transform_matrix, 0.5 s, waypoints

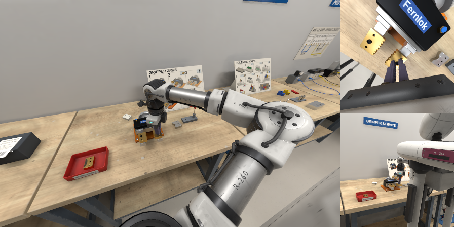R 635 -130 970, 0 0 -100, 77 -63 0, 9. Base. Camera 249 -34 1385, 73 -31 -61, -39 -92 0
matrix: 0.634 0.773 -0.001 0.635 0.773 -0.634 -0.001 -0.130 -0.001 -0.001 -1.000 0.970; gripper: 0.009
base: 0.000 0.000 0.000

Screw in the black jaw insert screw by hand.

matrix: 0.612 0.791 0.000 0.635 0.791 -0.612 0.001 -0.129 0.001 -0.001 -1.000 0.970; gripper: 0.024
